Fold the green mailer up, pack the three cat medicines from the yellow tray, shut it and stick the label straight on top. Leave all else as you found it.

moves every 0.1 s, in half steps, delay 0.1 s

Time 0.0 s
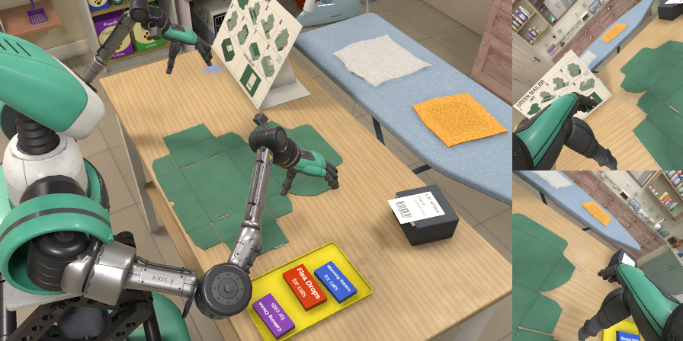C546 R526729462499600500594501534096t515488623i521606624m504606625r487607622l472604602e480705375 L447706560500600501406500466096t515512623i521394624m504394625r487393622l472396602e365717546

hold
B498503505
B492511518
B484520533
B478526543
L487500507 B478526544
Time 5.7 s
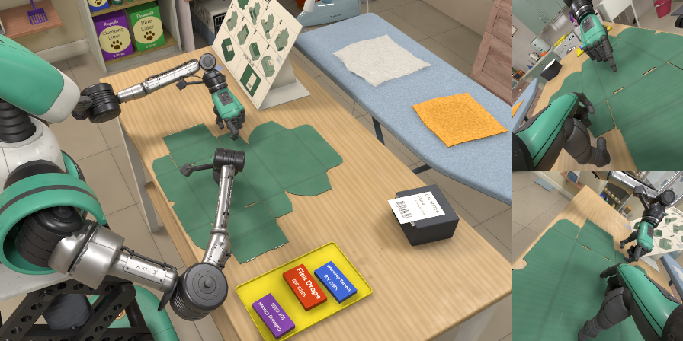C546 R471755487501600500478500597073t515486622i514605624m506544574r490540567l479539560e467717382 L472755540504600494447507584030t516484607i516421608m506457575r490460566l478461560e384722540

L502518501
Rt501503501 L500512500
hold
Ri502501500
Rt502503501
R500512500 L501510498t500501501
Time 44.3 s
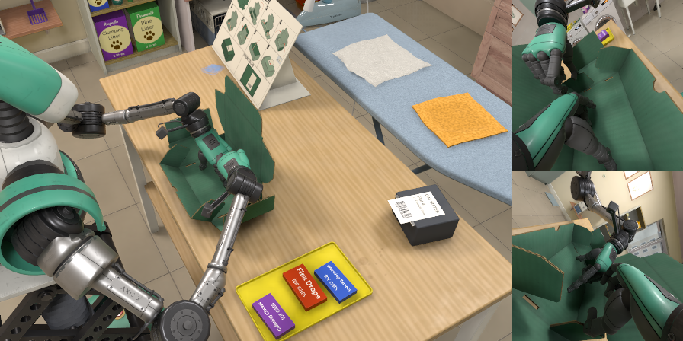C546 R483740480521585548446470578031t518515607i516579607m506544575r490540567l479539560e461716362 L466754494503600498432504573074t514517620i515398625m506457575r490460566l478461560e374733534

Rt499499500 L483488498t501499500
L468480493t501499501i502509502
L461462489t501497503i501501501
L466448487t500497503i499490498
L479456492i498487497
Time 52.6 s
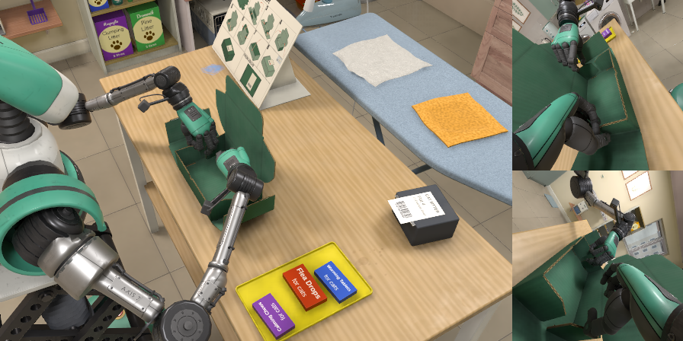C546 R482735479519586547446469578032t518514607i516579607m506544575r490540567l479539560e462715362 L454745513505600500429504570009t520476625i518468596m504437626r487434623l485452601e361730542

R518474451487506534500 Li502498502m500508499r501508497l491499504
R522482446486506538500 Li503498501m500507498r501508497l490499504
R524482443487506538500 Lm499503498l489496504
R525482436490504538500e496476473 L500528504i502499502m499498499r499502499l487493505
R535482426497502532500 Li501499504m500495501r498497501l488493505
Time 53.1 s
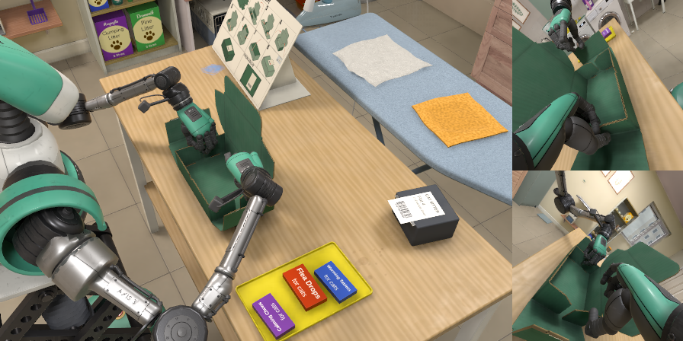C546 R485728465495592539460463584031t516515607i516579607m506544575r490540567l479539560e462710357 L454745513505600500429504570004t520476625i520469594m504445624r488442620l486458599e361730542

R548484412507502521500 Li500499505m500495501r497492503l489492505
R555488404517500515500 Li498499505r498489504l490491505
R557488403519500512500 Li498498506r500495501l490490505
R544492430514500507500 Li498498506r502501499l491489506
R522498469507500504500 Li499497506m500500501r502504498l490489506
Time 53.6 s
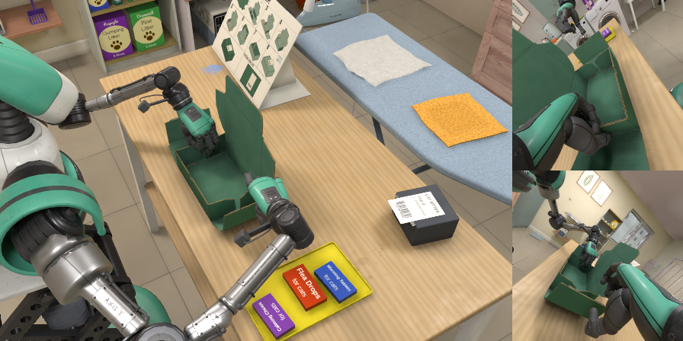C546 R496724442481586548468448580031t516515607i516579607m506544575r490540567l479539560e456706347 L454745513505600500429504570008t520477625i519470595m504438625r486433623l485453600e361730542

Li500496506m500502500r501503499l489492506
Li501495505m501505499r501506499l489494505
Li502495504m501507498r501508498l490496505
Li502495503m501509497r501510498l490498504
Li502497502m500507497r501510497l490499504
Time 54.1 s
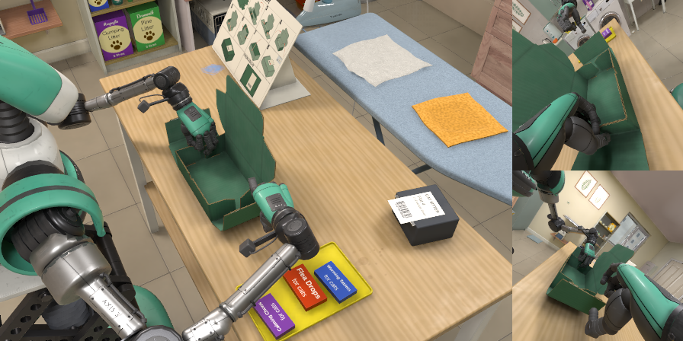C546 R496723440481585550468447578031t516515607i516579607m506544575r490540567l479539560e455706345 L454745513506600500429504570007t520476625i519468596m505440625r488438622l485454600e360730542

R506504505 Li502498502m499504497r500507498l489497505
Li502500502m499498499r500503498l488493506
R506504505 Li501502503m499494502r499497500l487490507
R504504504 Li499503502r499491501l489489507
Li497503502r499488502
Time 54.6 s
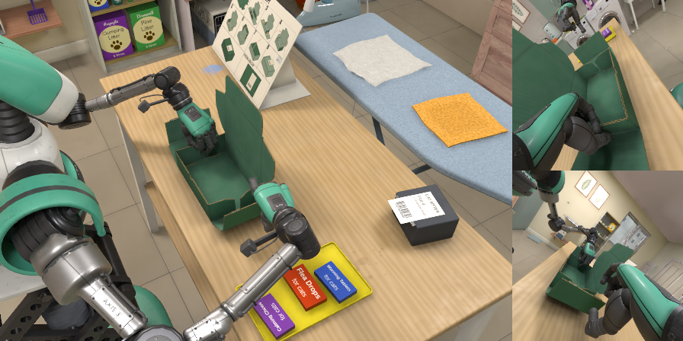C546 R497724440481585550468447578031t516515607i516579607m506544575r490540567l479539560e456706346 L454745513505600500429504570006t520476625i522469594m504441624r488441620l486457599e361730542

Li497502503r499490502l490489506
Rt501501502i503495503m500494501r500494497l502496499 Li498499504m501499501r500499501l490490505
Rt503516502i505493504m500499506 Li499496505r501505500
Rt504524500i505493504m499504511 Li500493505m501502500r501506499l488492504
Rt502521500i502492503m499505511r500499498 Li501492505m501505498r501504499l488494504
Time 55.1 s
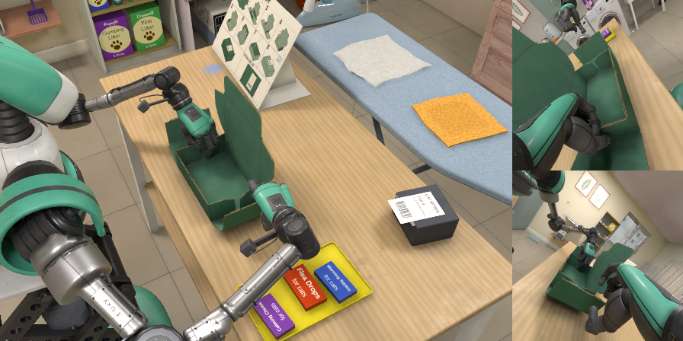C546 R497724440481585550468447579020t518523609i520574611m506541578r490535565l480536559e456706346 L454745513505600500429504570010t518478625i518471595m504437626r487434622l485452601e360730542

Rt500512501i500492503m499506511 Li503492504m500507497r500506498l488495505
Ri500492502m500507511 Li503493505m500508496r500508498l488497505
Rt499501502i500496503m500508510 Li502495505m499507497r500509498l489498504
Rt499499503i500500503m500509510 Li501499505m499504498l489497505
Rt499498505i500501504m501510510 Li501505501m498498501r501504499
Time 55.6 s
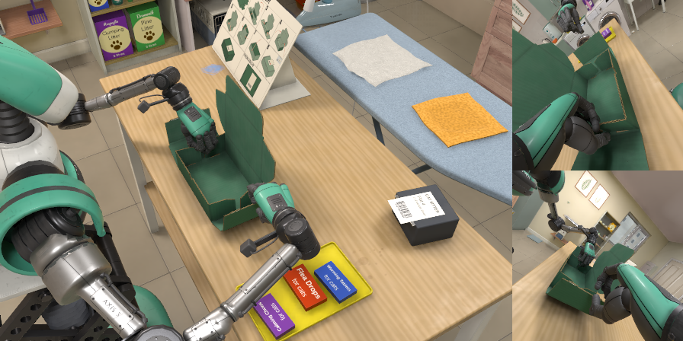C546 R497724440481585550468447579004t518540611i521565615m505551596r491535564l480535559e456706346 L454745513505600500429504570006t520475625i520464596m504444623r487441621l485456599e360730542

Rt499497506i500503503m499511509 Li500508498m498492503r501499500l490492506
Rt499496506i500504503m500510508 Li498508498m500492503r502495500l489489507
Rt499496505i500505503m499507507 Li496507498m501497501r501491501
Rt499494505i500505503m500505506 Li497503500r501491500l490488507
Rt498492505i500505503m500503505 Li497498501r499494501l490489506
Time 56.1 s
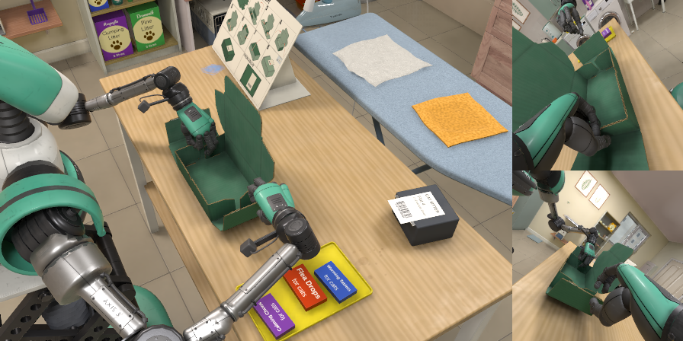C546 R497724440481585550468447579019t517535620i521570621m505566610r491535564l480535559e456706346 L454745513505600500429504570010t518481625i519474594m503437626r489435622l486453601e361730542

Ri500505503m500504505 Li500493502m501503499r499501500l488491505
Rt499497502i500505502m500504505 Li501492502m501506499r499505500l487493504
Ri500505502m500504505 Li503492502m501510497r499506500l488495503
Ri500504501m500504504 Li503492505m500511496l488497503
Ri500503501m500504504 Li503494508m500510496r500505499l488497504
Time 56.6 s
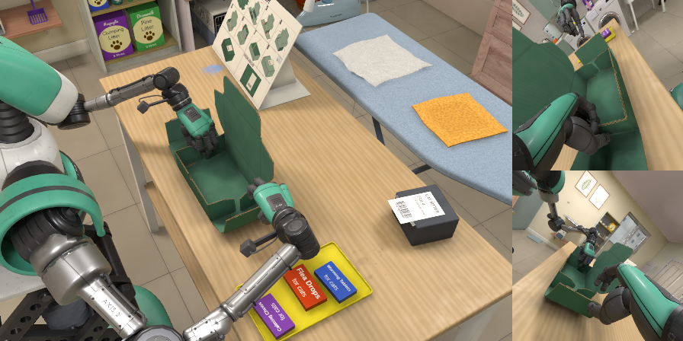C546 R497724440481585550468447578033t515528624i521578625m505572618r491535564l480535559e456706346 L453745513506600500429504570007t520475625i519466592m505440625r487436622l485453600e360730541

Rm500504504 Li502498506m499507497r500505499l488497505
Rm500504504 Li501504502m499502498r500501500l489496505
Rm500505504 Li499508498m499495500l490494506
Li497508498m499489502r500498500l490492506
Li496507498m500485504l490490507
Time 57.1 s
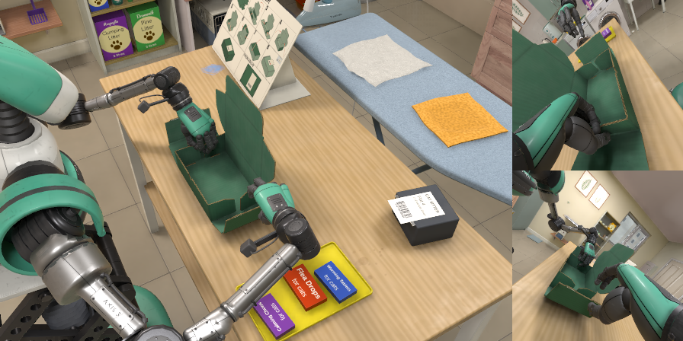C546 R497724440481585550468447579037t515528624i521581625m504579624r491535564l480535559e456706346 L454745513505600500429504570005t520476625i521470593m503442623r487439622l485456599e360730542

Li496504501m501493503r500499500l490488507
Li497500503m501502501
Li500495505m501507499r501501500l489490505
Li502492505r501504499l488492504
Li504492503m500506498r501507497l488494503
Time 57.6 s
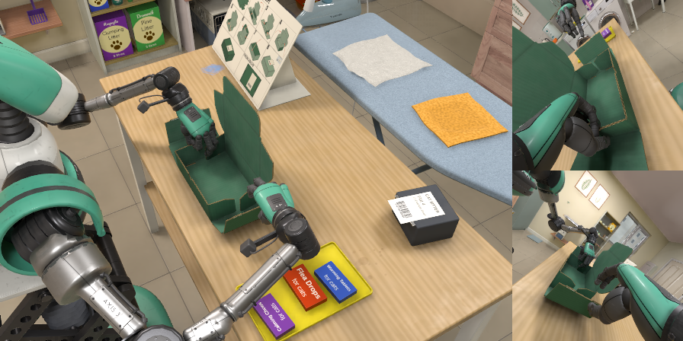C546 R497724440481585550468447579038t515528624i521581625m504580625r491535564l480535559e456706346 L453745513505600500429504570011t517480625i517472593m504436626r488434622l485452601e360730542

Li503492503m500508497r501510496l488495503
Li502492506m500509497r500510496l488496504
Li501494508m500507497r500510497l488497505
Li501499505m500504498r500507498l489497505
Li500505501m499498500r500503500l490496505
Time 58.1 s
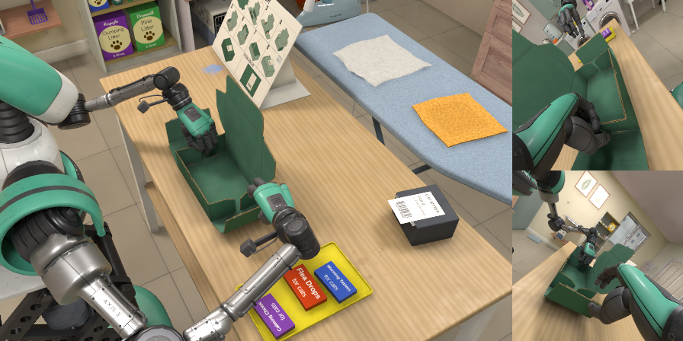C546 R497724440481585550468447579038t515528624i521581625m504580625r491535564l480535559e456706346 L454745513506600500429504570006t520475625i521464596m504445623r488442620l485456598e360730542

Li498508498m500494502r500497502l490493506
Li496508498r499492503l490490507
Li496507498r500488503l490488507
Li496503500l491488507
Li499499502m500499501r500499500l490488507
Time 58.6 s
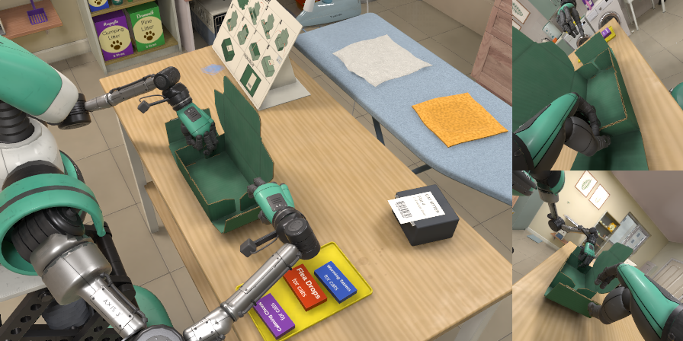C546 R497724440481585550468447579038t515528624i521581625m504580625r491535564l480535559e456706346 L454745513505600500429504570009t518481625i518473593m504439625r487433623l485453600e360730542

Li501494504m500501500r500505498l488490506
Li503492503m500504500r500506498l488492505
Li503492502m500508498r500506498l488494504
Li503492504m500510497r501508498l488496504
Li502493507m500510496r501509497l488497504
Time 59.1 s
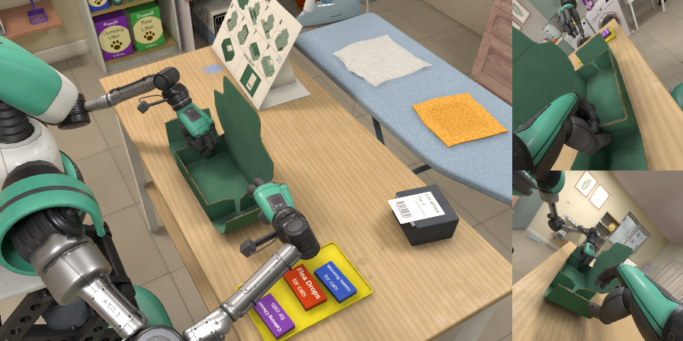C546 R497724440481585550468447579038t515528624i521581625m504580625r491535564l480535559e456706346 L453745513506600500429504570008t520476625i519467592m504439626r487436622l485453600e360730542

Li501497508m500508496r501509497
Li501502504m500504497l487494506
R508512497 Li499507499m500498499r501502499l487492507
R519540476497500501500e496498494 Li497508498m501492501r501498501l488489507
R525570463496500500500 Li496508498m502487503r500494502l489488507
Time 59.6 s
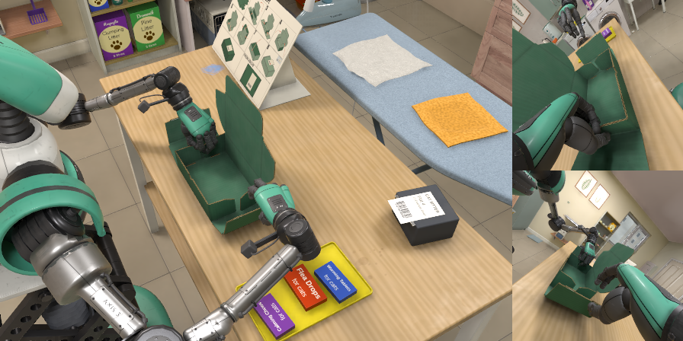C546 R497725439481585550468447578038t515528624i521581625m504580625r491535564l480535559e456706346 L454745513505600500429504570004t520476625i521469594m504444623r488441620l486456600e360730542

R518594478492500498500 Li496505500m501493503r499492502
R503600508488500496500 Li498500502m500500501r498492502l491488506
R485588539483500494500 Li500495504m499504500r497496500l490490505
R477562555487500494500 Li502492503m499506499r498502499l489494504
R480526548502500501500m499501500 Li503492502m499511498r500506498l489497503
